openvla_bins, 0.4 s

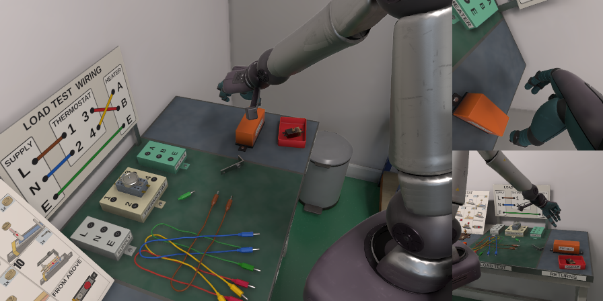R 45 -142 939, 24 24 94, -92 -26 30, 75, tips 15 1 124, 23 92 125, 6 92 125, -10 41 66, -21 39 59. Camera 696, -4 -74 -67

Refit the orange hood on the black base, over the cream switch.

done
